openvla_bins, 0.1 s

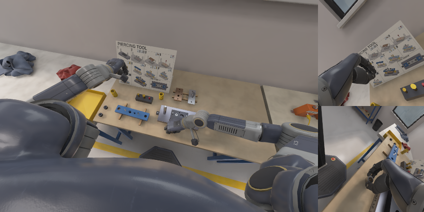R 83 164 674, 0 47 88, -100 -6 3, 17, tips 16 32 124, 23 63 125, 6 64 125, -10 40 59, -21 40 53. L -191 -181 592, 7 14 99, -18 98 -13, 0, tips 15 -41 124, 24 -50 125, 6 -50 125, -10 -41 61, -22 -40 55. Base. Head 14 62. Camera 692, 0 -47 -88

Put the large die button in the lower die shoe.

128 128 128 128 128 128 4 128 128 128 128 128 128 128 128 128 128 128 128 128 128 128 128 128 128 128 128 128 0 128 128 128 128 128 128 128 128 128 128 128 128 128 128 128 128 128 128 128 128
